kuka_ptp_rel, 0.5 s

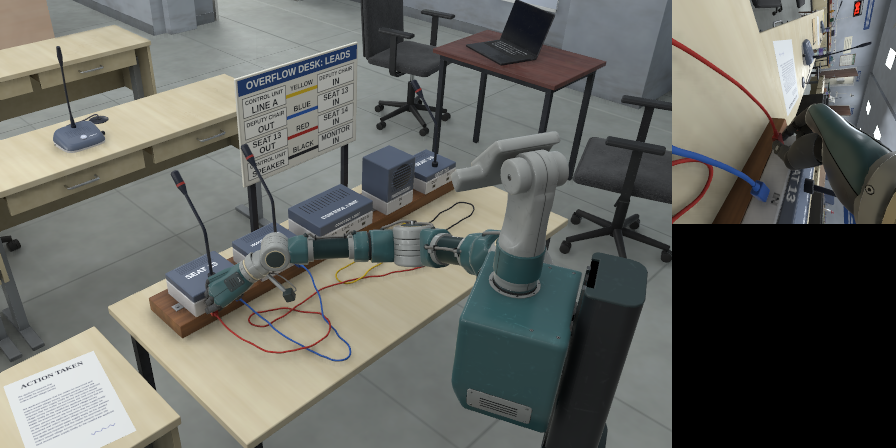R joints 59 33 -61 68 67 -37 -59, 749 -139 69, 60 -20 -78, 32 95 0, 0, tips 24 44 121, 15 66 127, 6 45 63, -10 43 56, -22 42 51. Torso joints 651. Base. Camera -28 891 1128, 34 -77 -55, -91 -41 0

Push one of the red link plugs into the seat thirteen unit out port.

PTP_REL {A1 -0.47, A2 0.61, A3 -0.08, A4 1.93, A5 -1.60, A6 -0.17, A7 2.06}
SET_thumb({thumb_x -0.1, thumb_y -3.4, thumb_z 1.6})
SET_index({index_x -2.5, index_y 7.9, index_z 5.8})
